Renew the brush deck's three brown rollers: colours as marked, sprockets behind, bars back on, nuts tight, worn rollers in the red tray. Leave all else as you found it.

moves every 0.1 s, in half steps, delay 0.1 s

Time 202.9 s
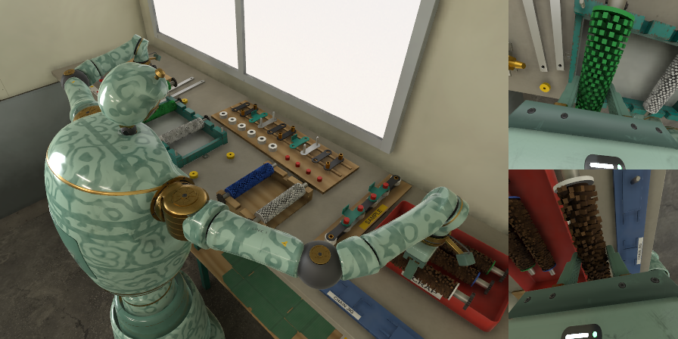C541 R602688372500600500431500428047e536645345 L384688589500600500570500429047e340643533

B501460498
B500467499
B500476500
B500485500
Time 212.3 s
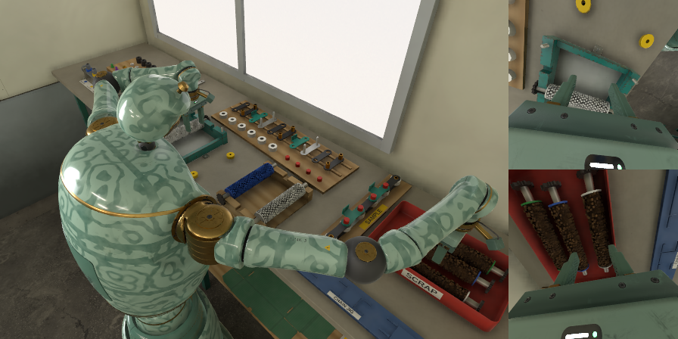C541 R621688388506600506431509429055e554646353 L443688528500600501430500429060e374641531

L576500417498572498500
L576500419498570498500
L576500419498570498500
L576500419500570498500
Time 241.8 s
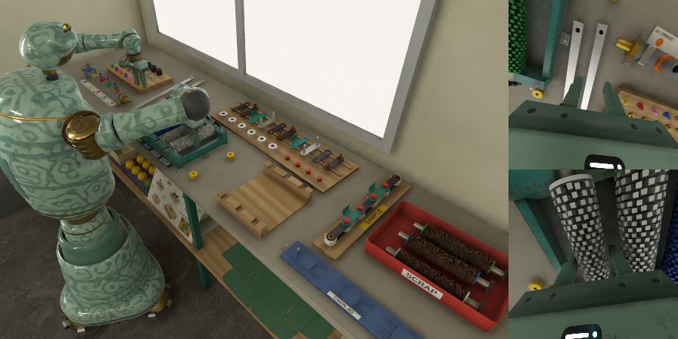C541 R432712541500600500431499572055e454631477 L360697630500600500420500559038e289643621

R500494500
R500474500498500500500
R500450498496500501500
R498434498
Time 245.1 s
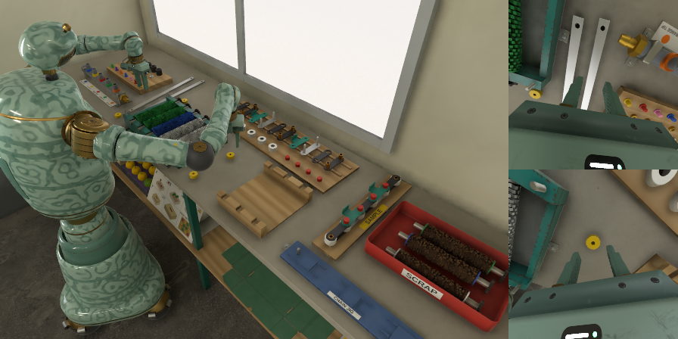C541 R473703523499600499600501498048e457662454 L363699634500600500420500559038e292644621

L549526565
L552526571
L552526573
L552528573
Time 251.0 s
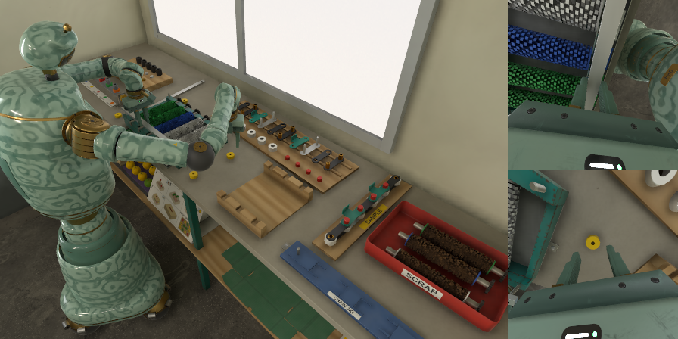C541 R473704523499600499600501498048e457662454 L382699553500600500430500429022e338660608

L498502498
L496500499
hold
L499500496
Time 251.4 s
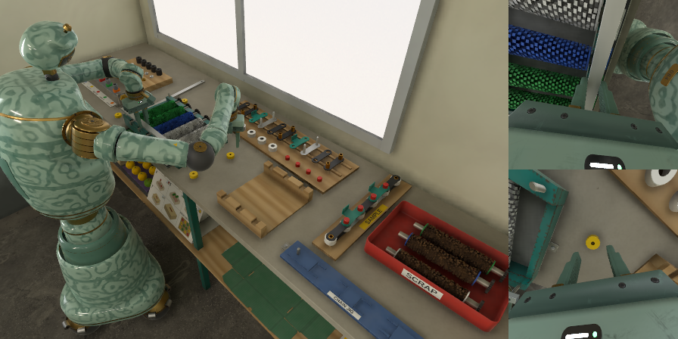C541 R473704523499600499600501498048e457662454 L382699553500600500429500429022e338661608

L501500496
L504498499
L504498501
L503500504
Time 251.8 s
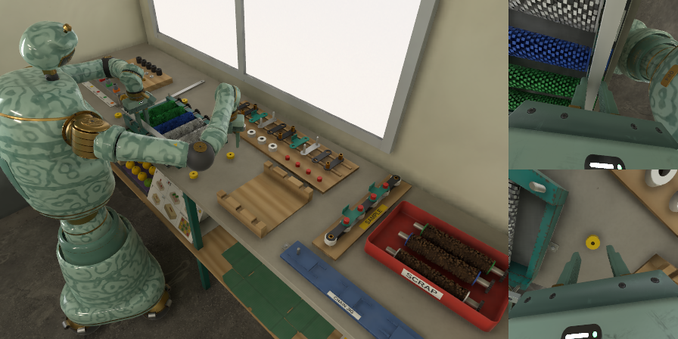C541 R473704523499600499600501498048e457662454 L383700553500600500429500429022e339661607

L501500504
L499500504
L496500503
L494502499
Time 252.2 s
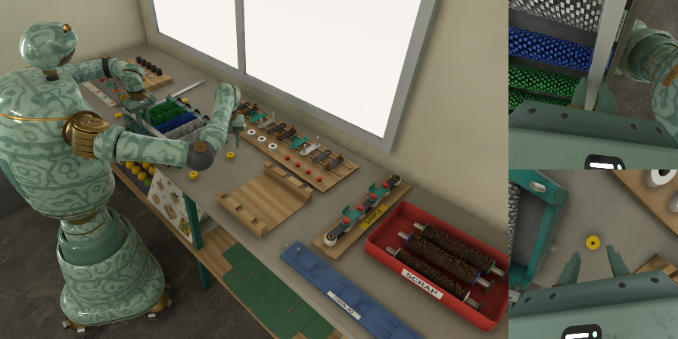C541 R473704523499600499600501498048e457662454 L383700554500600500429500429022e338661608

L493502497
L493504495
L497508494
L501510496500500500500
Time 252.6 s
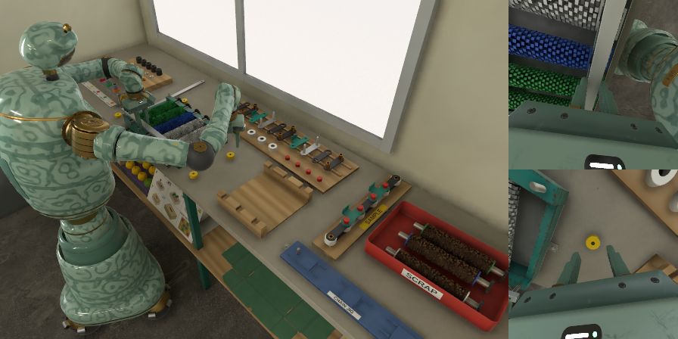C541 R473704523499600499600501498048e457662454 L382700553501600500429500429022e338661608

L501514496
L502518498
L502498500
L502486498
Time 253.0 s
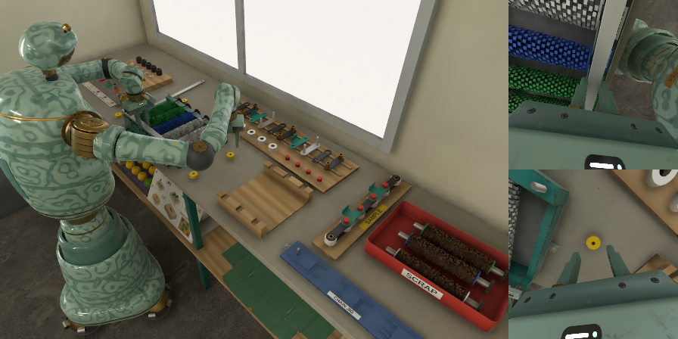C541 R473704523499600499600501498048e457662454 L382701554500600500429500430022e338662608

hold
hold
hold
hold
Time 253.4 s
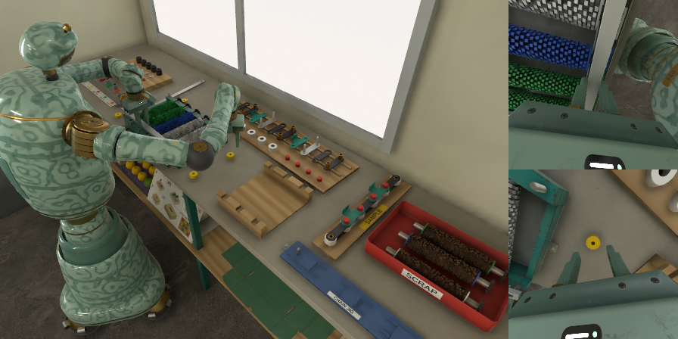C541 R473704523499600499600501498048e457662454 L382700553500600500429500429022e338661608

hold
L504498497
L504500497
L503502495
L501502496
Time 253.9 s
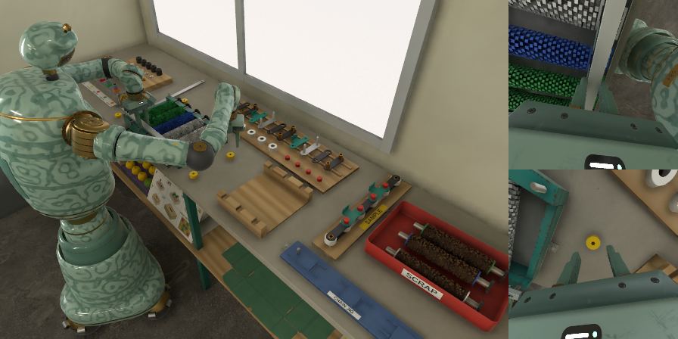C541 R473703523499600499600501498048e457662454 L382701553500600500429500429022e338662608

hold
L504500497
hold
L501502496
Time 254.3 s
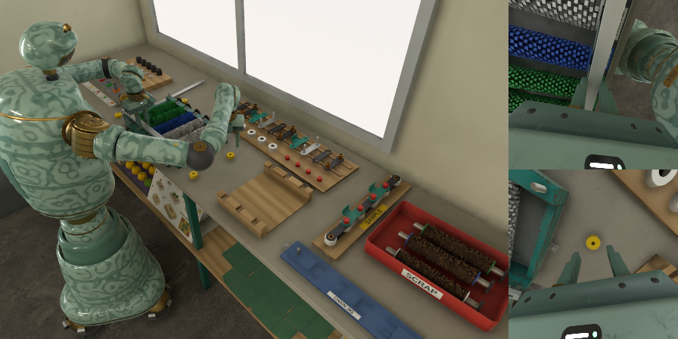C541 R473703523499600499600501498048e457662454 L382701554501600499429500429022e337662608

hold
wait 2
L504500497
hold
L503500495
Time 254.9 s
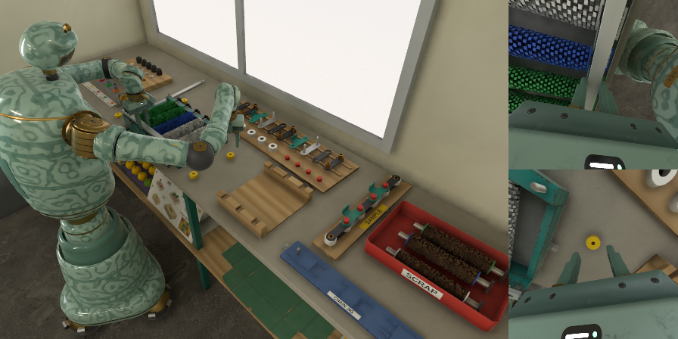C541 R473703523499600499600501498048e457662454 L382701554500600500429500429022e337662608

L503502495
hold
hold
hold
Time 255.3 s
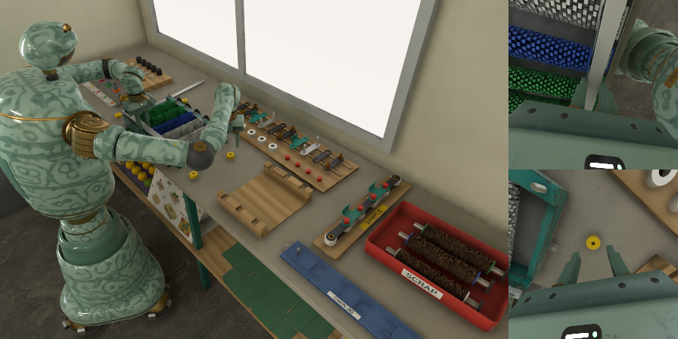C541 R473703523499600499600501498048e457662454 L382702554500600500429500429022e338662608

L501500496
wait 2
L503500495
hold
L503500495
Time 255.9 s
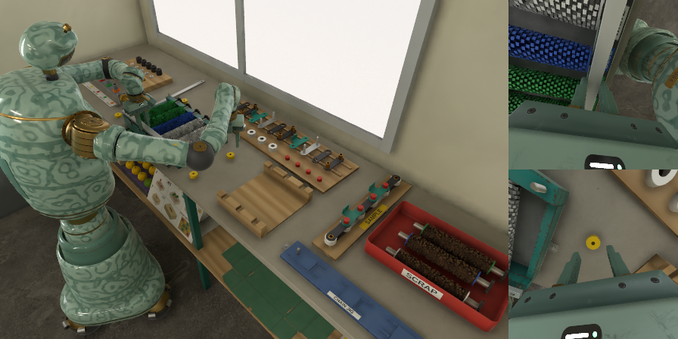C541 R473703523499600499600501498048e457662454 L382702553500600500429500429022e338663608

L503500495
hold
L503500495
hold
L503500495
L503500495
hold
L503500495
hold
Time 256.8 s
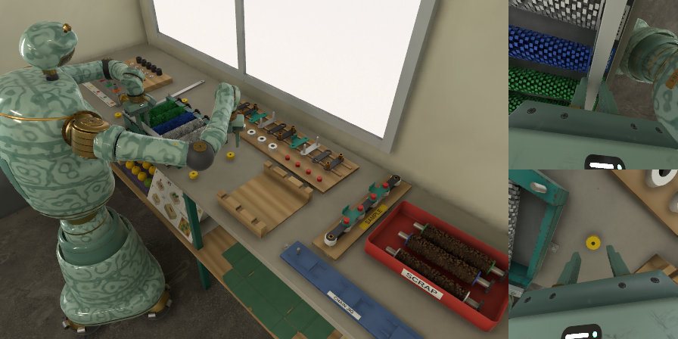C541 R473703523499600499600501498048e457662454 L382703554500600500429500429022e338663608

L503500495
L503500495
hold
L503500495
hold
L503500495
hold
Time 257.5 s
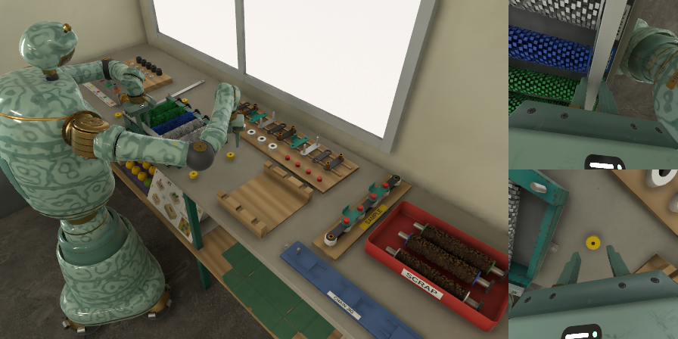C541 R473703523499600499600501498048e457662454 L382704553500600500429500429022e337663608

L503500495
hold
L503500495
hold
L503500495
L503500495
hold
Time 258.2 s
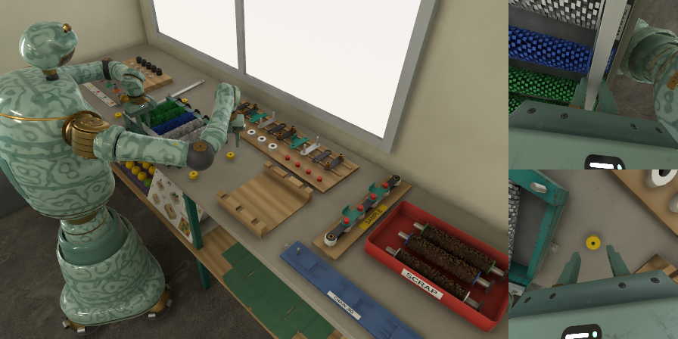C541 R473703523499600499600501498048e457662454 L382704553500600500429500429022e337664608

L503500495
hold
L503500495
L503500495
hold
L503500495
hold
L503500495
L503500495
hold
L503500495
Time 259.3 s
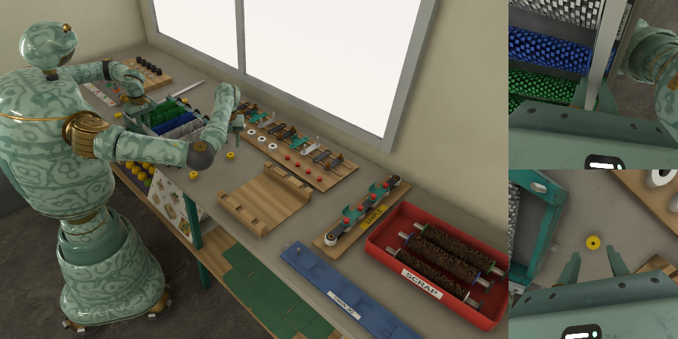C541 R473703523499600499600501498048e457662454 L382705553500600500429500429022e337664608

L503502495
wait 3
L502502498
L500502498
L500502500
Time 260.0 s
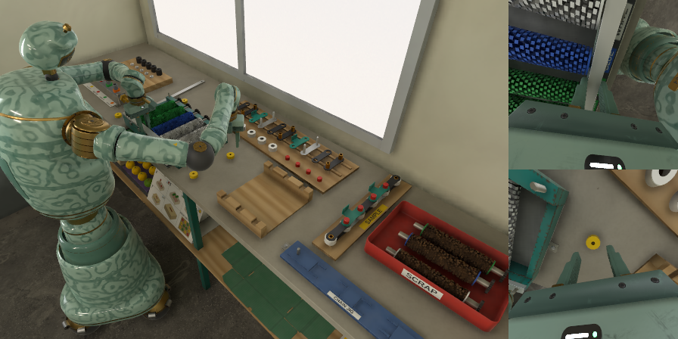C541 R473704523499600499600501498048e457662454 L382705553500600500429500429022e337664608

L500502498498502498500
hold
L500502500
L502502500
L502502498
L499502496
hold
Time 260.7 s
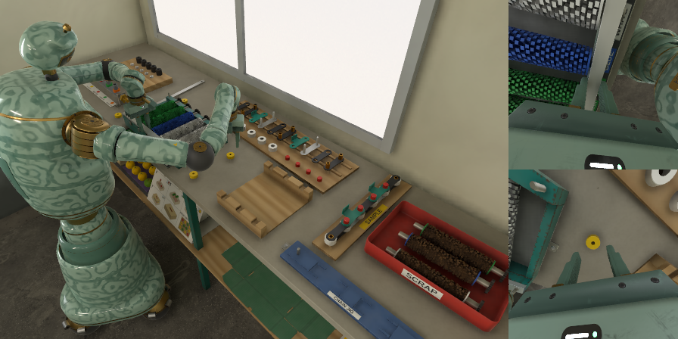C541 R473703523499600499600501498048e457662454 L382705554500600500429500430022e337664608

hold
L498502498
L496502499
L498502498
L500502500
